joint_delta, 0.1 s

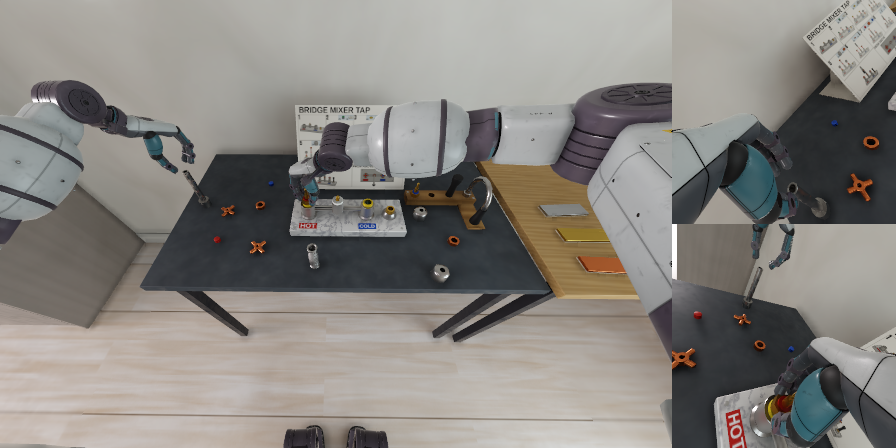R joints 113 27 -105 101 61 -44 41, 719 103 892, -1 0 -100, 69 72 -1, 21, tips 21 35 153, 34 78 155, 8 77 154. L joints 65 59 -24 88 71 -71 -10, 784 502 975, 0 0 -100, -93 36 0, 34, tips 21 -31 153, 34 -85 155, 9 -85 154. Torso joints 456. Base. Head 1 52. Camera 204 1 1406, 62 1 -78, 2 -100 0

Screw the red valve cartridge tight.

R481481519524377370741485t503530489i497485495m500488495 L499499500498500501498501t500500500i500501500m500501500 T501 B500500500
